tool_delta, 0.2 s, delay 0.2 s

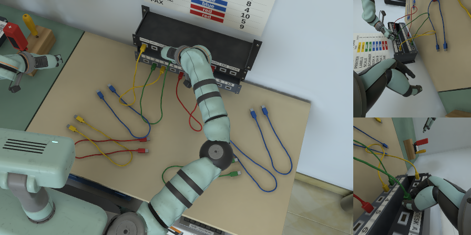R 17 1015 706, 14 85 51, -92 -7 37, 6, tips 17 26 104, 13 51 106, 6 38 53. L -381 995 671, -10 73 68, -99 -1 -13, 13, tips 13 -21 104, 13 -58 105, 6 -36 62. Base. Camera 1219, 3 91 42, 100 -3 0

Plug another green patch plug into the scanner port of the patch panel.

R508499483500500500508t497494500i500507500m500500504 L568426524480495478499t500500500i500500500m500500500 B500500500
